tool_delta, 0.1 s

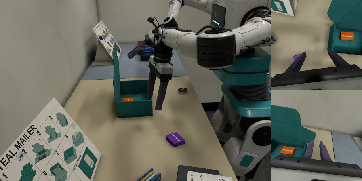R -46 360 1233, -82 57 -2, -3 0 100, 25. L 51 438 847, -19 98 0, -26 -5 96, 97. Base. Camera 1358, -2 42 91, 100 5 0

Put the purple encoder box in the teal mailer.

R500500500500500500500 L479443511503490492500 B500500500
